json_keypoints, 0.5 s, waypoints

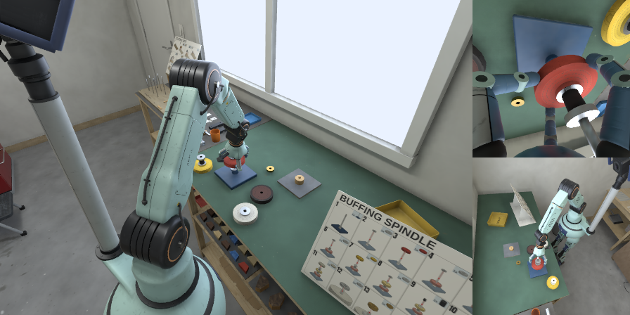R 513 221 99, 18 25 -95, 55 77 31, 83, tips 0 -25 133, 54 29 147, -54 29 147. Base. Camera -147 -400 824, 58 54 -61, 64 -76 -6
{"arm": {"points": [491.5, 190.5, 213.0, 484.5, 180.8, 83.0, 541.5, 260.3, 114.7], "thumb": [0.0, -25.4, 133.1], "index": [54.0, 29.4, 147.0], "middle": [-54.1, 28.8, 147.2]}, "base": [0.0, 0.0, 0.000]}

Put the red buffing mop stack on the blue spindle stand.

{"arm": {"points": [491.1, 190.5, 176.0, 488.4, 186.3, 48.3, 538.1, 253.7, 75.4], "thumb": [0.0, -23.4, 131.9], "index": [42.3, 25.8, 147.2], "middle": [-42.5, 25.5, 147.5]}, "base": [-0.1, 0.2, 0.000]}
